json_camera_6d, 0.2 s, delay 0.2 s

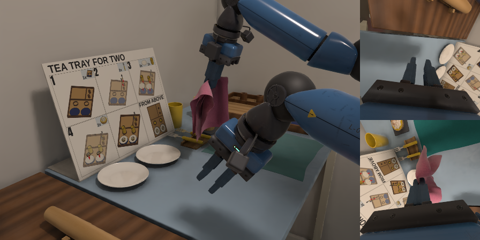R 82 -100 845, -23 83 51, 72 50 -48, 3. L 58 113 597, -48 66 58, -67 -70 25, 22. Base. Camera 411, 0 -94 -33
{"right": {"position": [0.082, -0.100, 0.845], "rotation": [0.650, -0.253, 0.716, 0.723, 0.496, -0.481], "gripper": 0.003}, "left": {"position": [0.058, 0.113, 0.597], "rotation": [-0.567, 0.269, -0.779, -0.672, -0.697, 0.249], "gripper": 0.022}, "base": [0.000, 0.000, 0.000]}

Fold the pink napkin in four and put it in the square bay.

{"right": {"position": [0.083, -0.099, 0.846], "rotation": [0.651, -0.253, 0.716, 0.722, 0.496, -0.482], "gripper": 0.005}, "left": {"position": [0.058, 0.113, 0.597], "rotation": [-0.567, 0.268, -0.779, -0.672, -0.697, 0.249], "gripper": 0.022}, "base": [0.001, -0.003, 0.001]}
